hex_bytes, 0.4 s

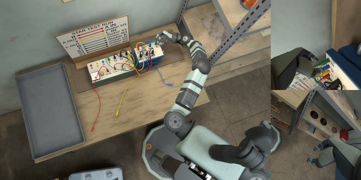R 746 1296 70, -3 94 -33, 8 33 94, 17, tips 13 18 104, 13 60 105, 5 36 63, -8 34 56. L 140 1256 632, -76 58 -27, 34 0 -94, 15, tips 13 -20 104, 13 -59 105, 5 -37 62, -9 -34 55. Base. Camera 2268, 0 97 24, 100 0 0

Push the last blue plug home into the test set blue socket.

800800800800800800C888008008008008008008008008008008008008087FF638800800800C83800800800800800800800800800800800800800800800
